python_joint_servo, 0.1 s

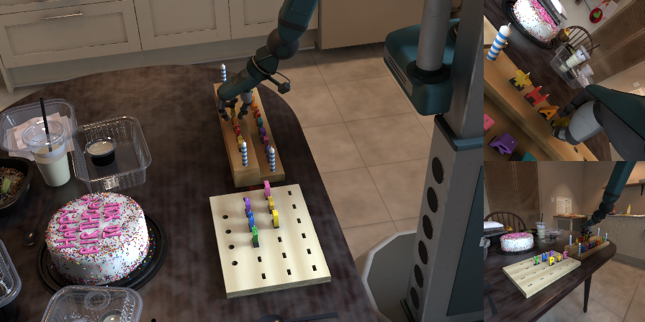R joints -77 48 110 -20 -16, 183 557 79, 18 6 -98, 1 100 6, 10, tips 15 29 125, 15 64 126, 7 44 74. Torso joints 664. Base. Camera -1138 700 1016, 77 -9 -63, -16 -99 -6
arm.servo_j([-1.345, 0.842, 1.923, -0.347, -0.271])
arm.gripper.move(0.010)
arm.move_thumb(0.015, 0.029, 0.125)
arm.move_index(0.015, 0.064, 0.126)
arm.move_middle(0.007, 0.044, 0.074)
torso.move(0.664)
base.move(0.000, 0.000, 0.000)

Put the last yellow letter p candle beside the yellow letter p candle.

arm.servo_j([-1.345, 0.806, 1.939, -0.328, -0.271])
arm.move_thumb(0.015, 0.030, 0.125)
arm.move_index(0.015, 0.064, 0.125)
base.move(0.000, 0.000, 0.001)
